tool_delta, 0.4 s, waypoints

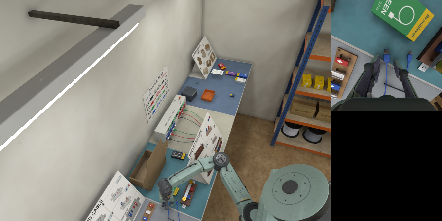R -105 1495 655, 0 100 0, 100 0 8, 35. Base. Camera 1517, -6 70 71, 100 8 0

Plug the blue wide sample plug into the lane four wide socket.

R500500504500500501490 B500500500
